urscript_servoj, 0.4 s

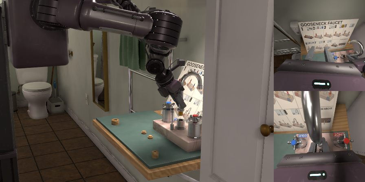R joints 78 35 -98 100 -55 -42 -38, 567 -94 153, 56 3 -83, 4 -100 -1, 16. L joints 104 49 -98 111 -62 -22 -44, 599 146 350, 65 -13 -75, -20 -98 -1, 34. Torso joints 882. Base. Camera -127 -1214 522, 40 89 -23, 91 -41 -1
servoj([1.3547, 0.6061, -1.7103, 1.7426, -0.9682, -0.7246, -0.6647]) # right
rq_move(217) # right
servoj([1.8227, 0.8563, -1.7048, 1.9386, -1.0856, -0.3868, -0.7609]) # left
rq_move(177) # left
set_torso([0.882])
set_base([0.000, 0.000, 0.0000])

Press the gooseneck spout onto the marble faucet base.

servoj([1.3409, 0.6014, -1.7212, 1.7295, -0.9405, -0.7321, -0.6823]) # right
rq_move(255) # right
